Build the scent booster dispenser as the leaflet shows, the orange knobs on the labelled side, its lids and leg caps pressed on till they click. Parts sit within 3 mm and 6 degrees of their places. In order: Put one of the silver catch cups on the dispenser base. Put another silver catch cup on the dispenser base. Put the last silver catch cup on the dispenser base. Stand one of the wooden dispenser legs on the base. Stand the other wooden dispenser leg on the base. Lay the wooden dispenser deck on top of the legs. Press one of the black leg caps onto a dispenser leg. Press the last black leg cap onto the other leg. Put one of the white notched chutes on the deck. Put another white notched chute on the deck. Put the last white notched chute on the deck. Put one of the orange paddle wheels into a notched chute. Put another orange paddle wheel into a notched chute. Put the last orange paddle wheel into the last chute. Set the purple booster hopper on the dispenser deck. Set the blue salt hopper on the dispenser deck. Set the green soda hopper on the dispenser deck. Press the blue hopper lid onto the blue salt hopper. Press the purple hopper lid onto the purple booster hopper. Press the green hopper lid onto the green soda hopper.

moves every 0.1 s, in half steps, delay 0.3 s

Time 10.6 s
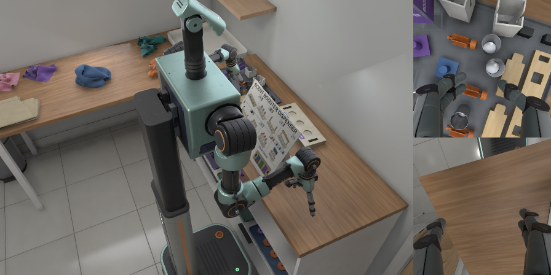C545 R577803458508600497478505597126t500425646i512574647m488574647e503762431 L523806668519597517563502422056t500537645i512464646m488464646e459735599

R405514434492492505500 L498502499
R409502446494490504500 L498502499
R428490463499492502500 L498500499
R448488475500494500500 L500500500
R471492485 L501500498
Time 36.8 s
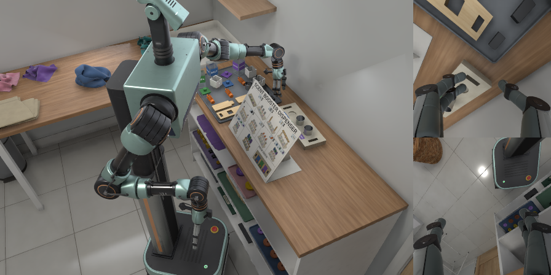C545 R474806428498599489531511594126t500425646i512574647m488574647e397747445 L582802639519597483553504585056t500537645i512464646m488464647e499727622

hold
hold
hold
hold
L497498497
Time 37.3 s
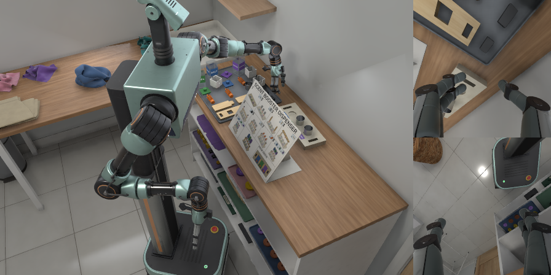C545 R474806428498599489531511594126t500425646i512574647m488574647e397747445 L581801643521596484556502583056t500537645i512464646m488464647e498724624

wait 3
B498501505
B493505519
B485510537
B479513551
B476514558
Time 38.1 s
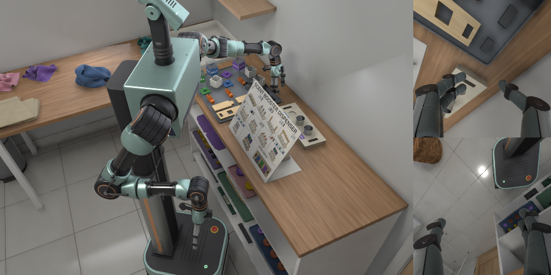C545 R475806428498599489530511595126t500425646i512574647m488574647e397747445 L581802643521597484556502583056t500537645i512464646m488464647e497724625

B479513553
B484511541
B491506523
hold
hold
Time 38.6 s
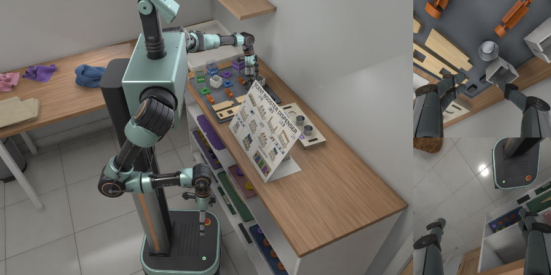C545 R478806444500599488514511598126t500425646i512574647m488574647e399747447 L546802674523596488541502591056t500537645i512464646m488464647e467724641

hold
hold
hold
hold
hold
